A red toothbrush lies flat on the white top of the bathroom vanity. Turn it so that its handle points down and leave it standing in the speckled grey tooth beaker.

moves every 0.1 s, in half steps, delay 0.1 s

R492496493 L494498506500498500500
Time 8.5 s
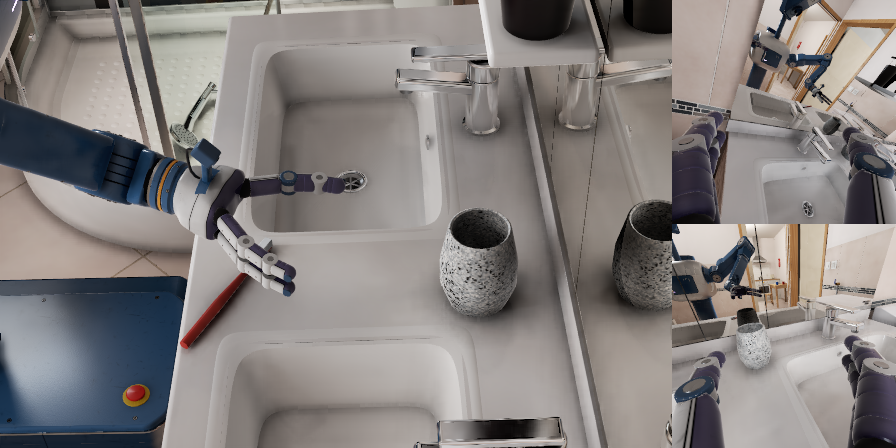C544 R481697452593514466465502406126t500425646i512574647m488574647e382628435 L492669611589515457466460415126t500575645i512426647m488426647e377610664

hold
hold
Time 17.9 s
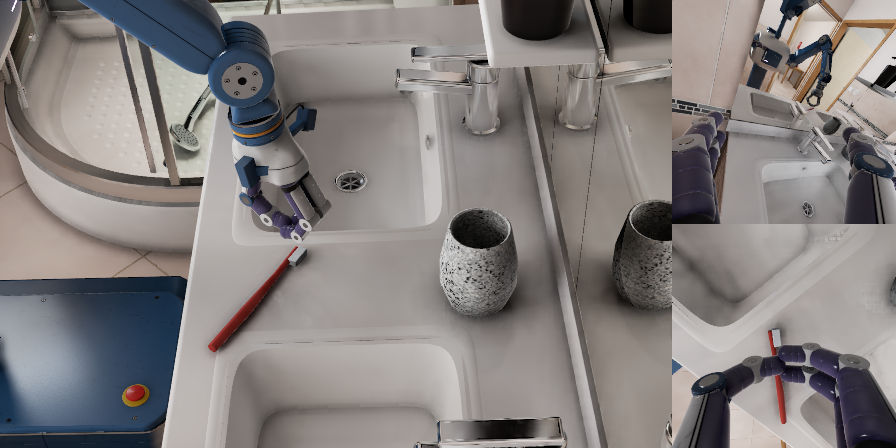C544 R474718473514599494581485444000t500493628i512503630m488503630e399606475 L492669612590515459467460414126t500575645i512426647m488426647e377609663

R530464483498520467500
R533462482502520464500
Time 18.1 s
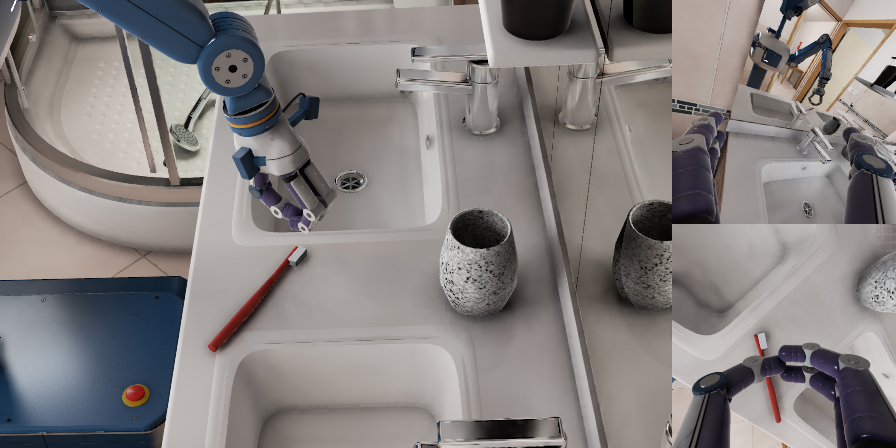C544 R479712471527596491573473437000t500493628i512503630m488503630e396604474 L492669612590515459467460414126t500575645i512426647m488426647e377609663

R531460485504518465500i500499500m500499500
R531456485504520465500
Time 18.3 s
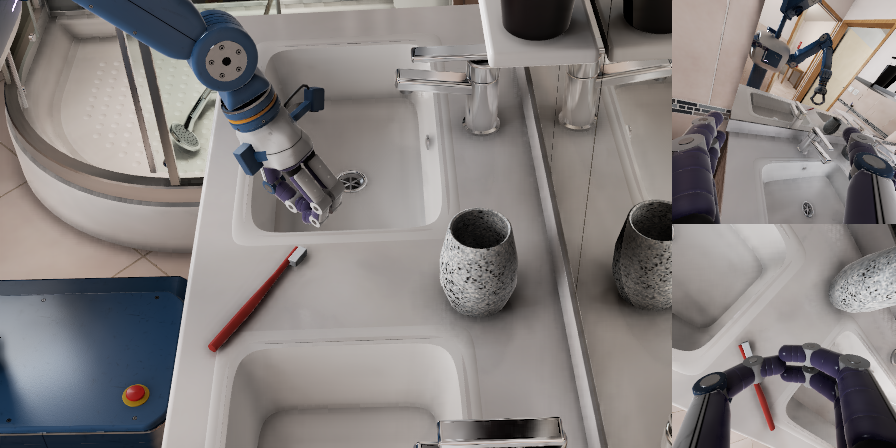C544 R483708470538592490565465433000t500493629i512503630m488503630e393603473 L492669612590515459467460414126t500575645i512426647m488426647e377609663

R533452486504520465500
R536452488505518466500
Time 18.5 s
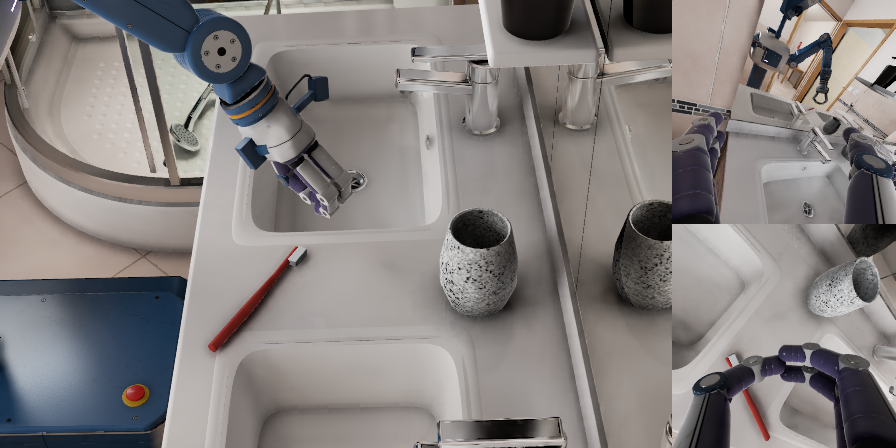C544 R488703468549586487555458428000t500493629i512503630m488503630e391602471 L492669612590515459467460414126t500575645i512426647m488426647e377609663

R538448489508518465500
R538444489511518465500
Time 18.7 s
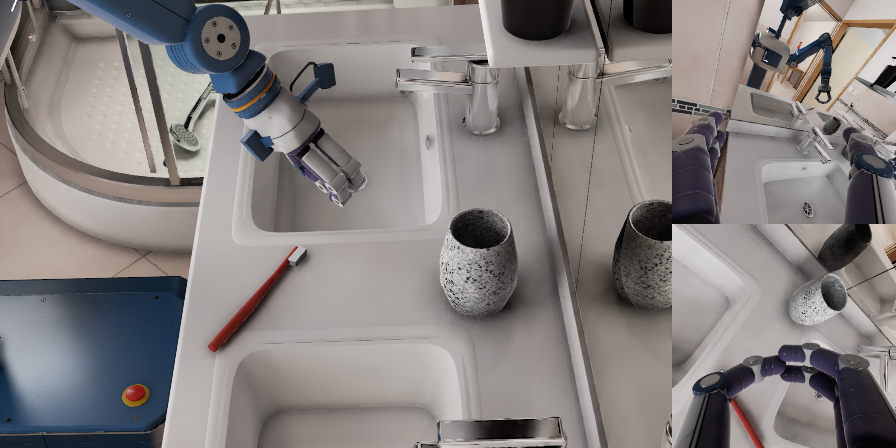C544 R493698467558580486546454424000t500493629i512503630m488503630e390601471 L492669612590515459467460414126t500575645i512426647m488426647e377609663

R540440490512516463500
R541440489513516464500
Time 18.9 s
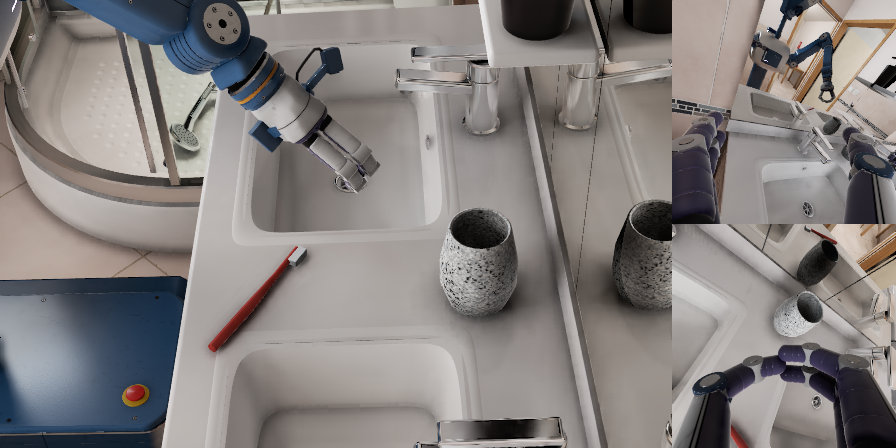C544 R498691466567573485535452420000t500493629i512503630m488503630e388601471 L492669612590515459467460414126t500575645i512426647m488426647e377609663

R543438490515516465500
R544438488515514465500
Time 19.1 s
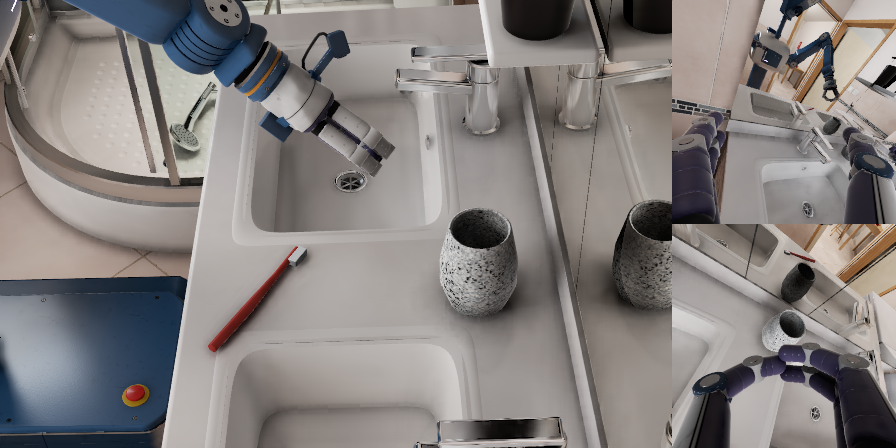C544 R502686465573567484526451417000t500493629i512503630m488503630e388601470 L492669612590515459467460414126t500575645i512426647m488426647e377609663

R546436487516512463500
R542442487518512464500
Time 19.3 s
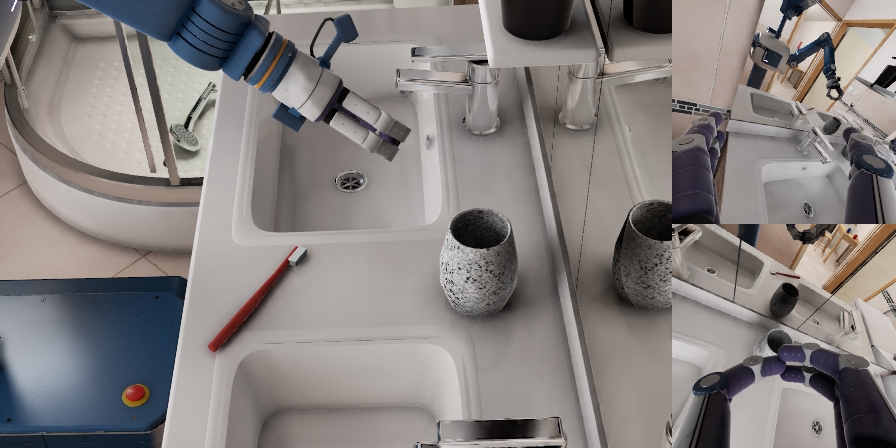C544 R507679464580558484516453413000t500493629i512503630m488503630e387600470 L492669612590515459467460414126t500575645i512426647m488426647e377609663

R540446486518510464500
R540452486520508465500
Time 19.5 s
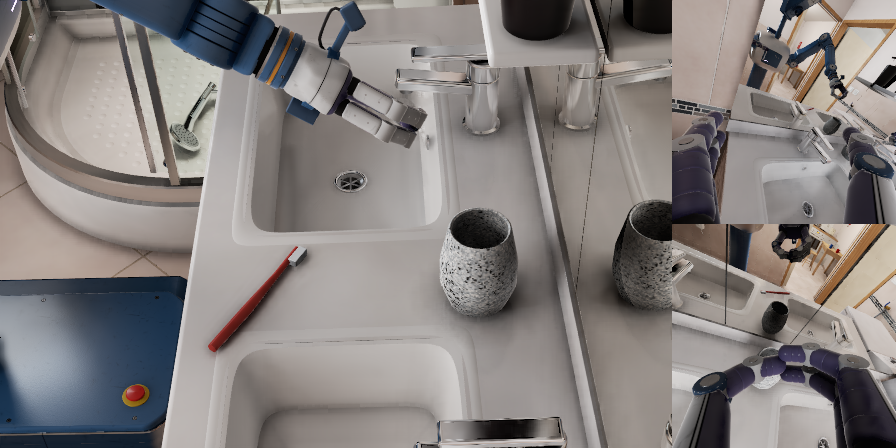C544 R513672462587546483505458409000t500493629i512503630m488503630e388601470 L492669612590515459467460414126t500575645i512426647m488426647e377609663

R538460485521506463500
R536468486522504464500
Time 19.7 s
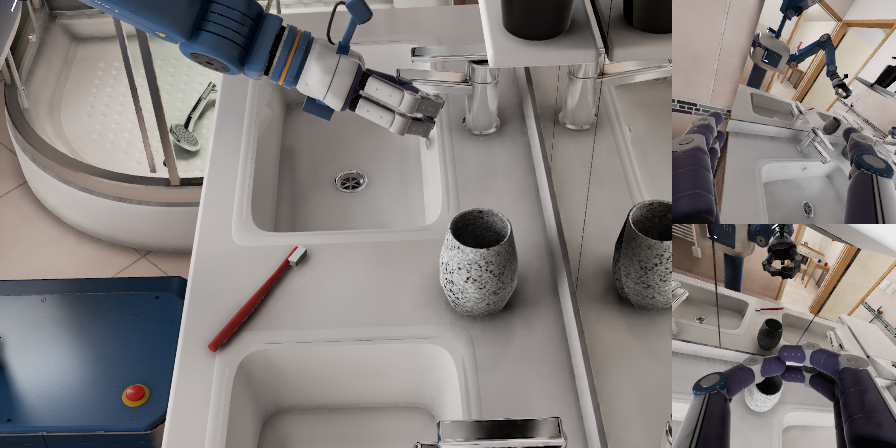C544 R518667461592536484497464407000t500493629i512503630m488503630e390602469 L492669612590515459467460414126t500575645i512426647m488426647e377609663

R531480485524502465500
R529488484524502465500
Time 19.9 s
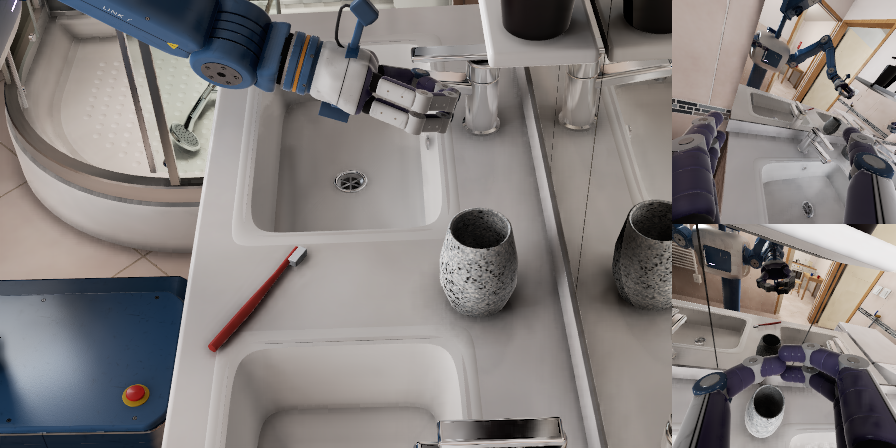C544 R522664460595526485492472404000t500493629i512503630m488503630e392604468 L492669612590515459467460414126t500575645i512426647m488426647e377609663

R525498480525502468500
R521504480526500471500
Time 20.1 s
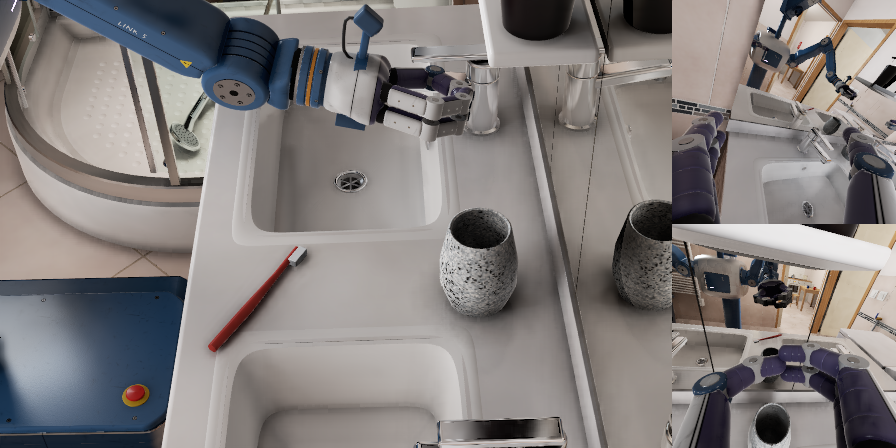C544 R526663458598515486489482402000t500493629i512503630m488503630e396607467 L492669612590515459467460414126t500575645i512426647m488426647e377609663

R515508478524498474500
R508506482518498480500
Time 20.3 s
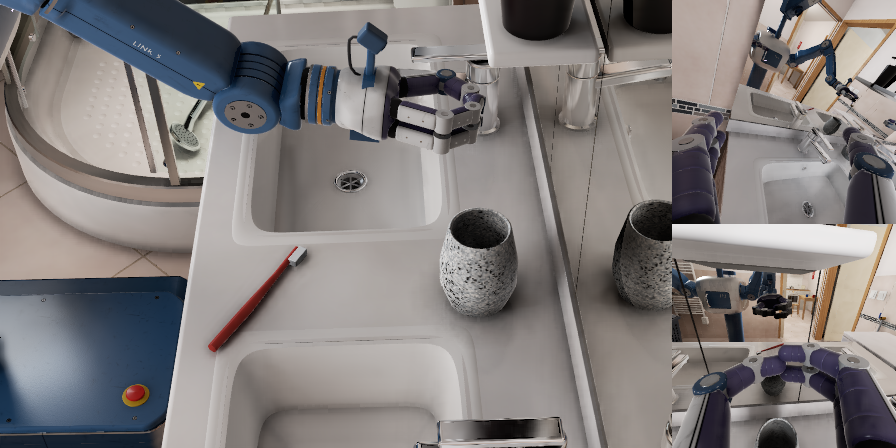C544 R528664456599507487488492401000t500493629i512503630m488503630e399611466 L492669612590515459467460414126t500575645i512426647m488426647e377609663

R502504488509500489500
hold
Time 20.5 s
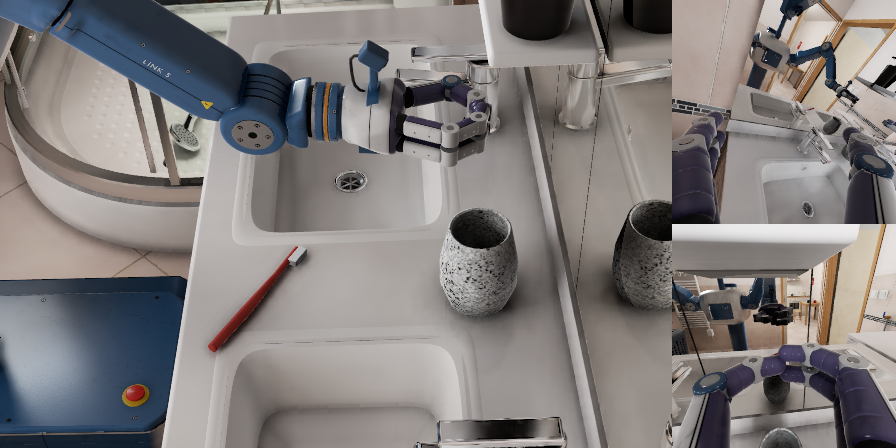C544 R530665454599501488488498401000t500493629i512503630m488503630e401614464 L492669612590515459467460414126t500575645i512426647m488426647e377609663

hold
hold
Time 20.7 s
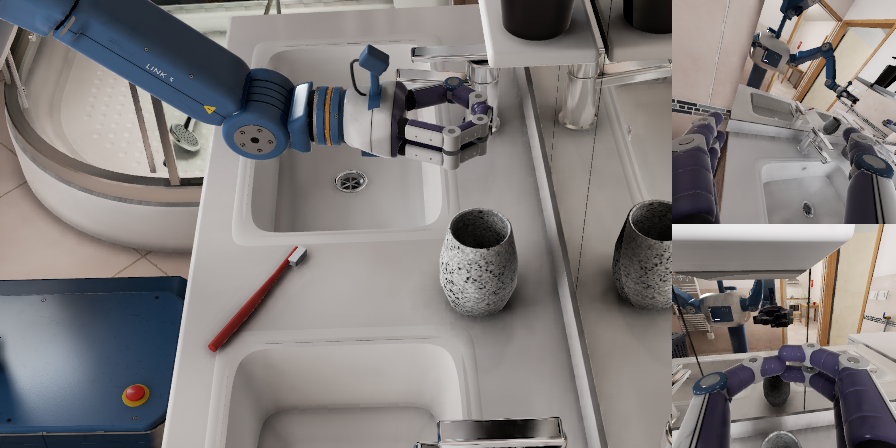C544 R530665454599500488488498401000t500493629i512503630m488503630e402615464 L492669612590515459468460414126t500575645i512426647m488426647e377609663

R480506498495502509500
R467516497491502520500t500495501i500506501m500506501
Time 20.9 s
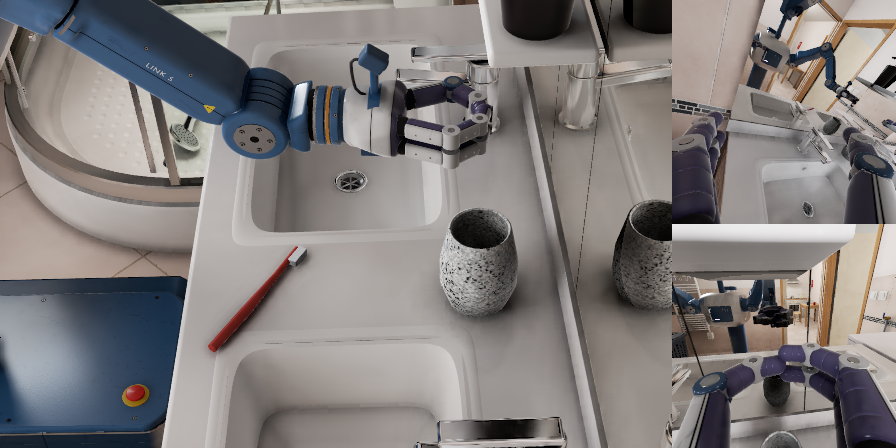C544 R530665454599500488488498401000t500493629i512503630m488503630e402615464 L492669612590515459467460414126t500575645i512426647m488426647e377609663

R455520498486500529500t500486502i500515501m500515501
R448526498483498534500t500481502i500519500m500519500
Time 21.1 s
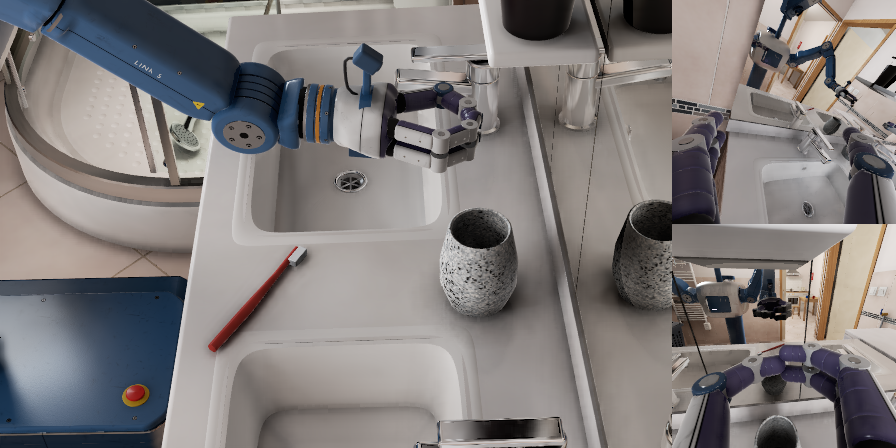C544 R527667454599506487488495401000t500493629i512504630m488504630e400613463 L492669612590515459468460414126t500575645i512426647m488426647e377609663

R445528499485496535500t500482500i500520500m500520500
R443532500485496535500t500489499
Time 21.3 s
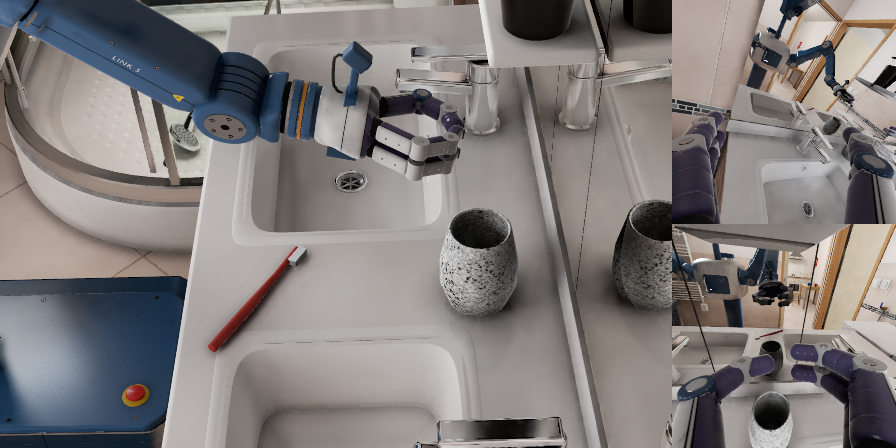C544 R522670455598517487489487401015t500482630i512514631m488514631e395611461 L492669612590515459467460414126t500575645i512426647m488426647e377609663

R440534501485494535500
R437536501483490534500
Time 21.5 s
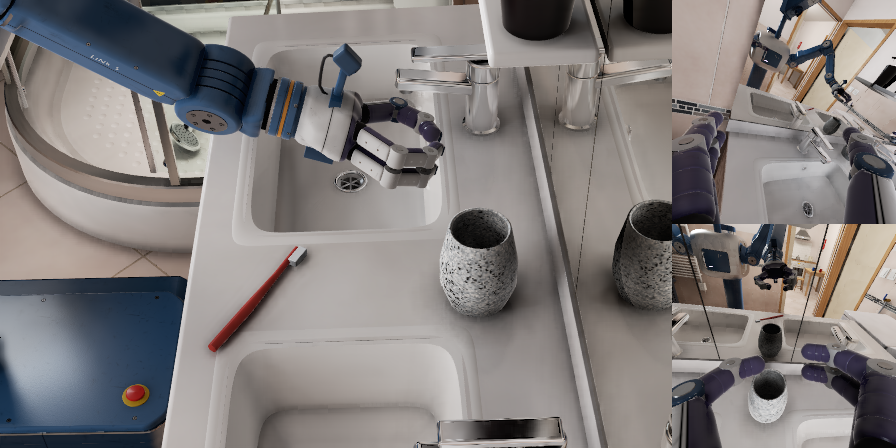C544 R515675455594532488494480402037t500472630i512526631m488526631e391609458 L492669612590515459467460414126t500575645i512426647m488426647e377609663

R435538502483486534500
R435542502484486532500
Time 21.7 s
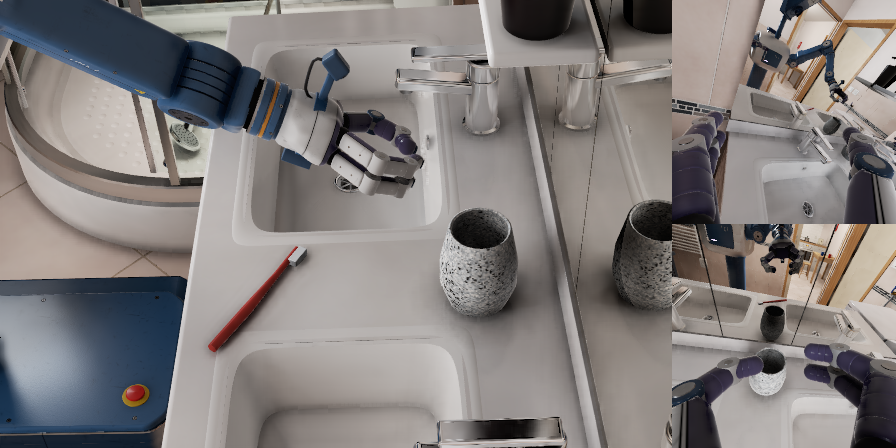C544 R509680456590542490501474403040t500471629i512528631m488528631e386608456 L492669612590515459467460414126t500575645i512426647m488426647e377609663

R440544505487484532500
R443548507488482530500
